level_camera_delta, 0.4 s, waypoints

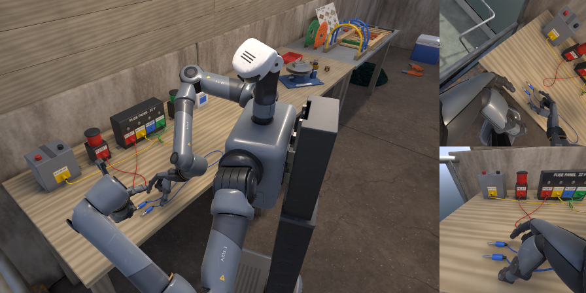R -244 845 772, -42 81 -42, -63 8 77, 49, tips 17 2 124, 28 91 125, 6 44 75, -13 40 67. L -254 658 593, 39 52 76, 66 -73 16, 48, tips 17 -2 124, 28 -90 125, 6 -44 75, -13 -40 66. Base. Camera 898, 0 61 79, 100 0 0

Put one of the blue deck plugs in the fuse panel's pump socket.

R494522459517501486499t500500500i500500500m500500500r500500500 L500500500500500500501t500499500i500500500m500500500r500500500 B500500500
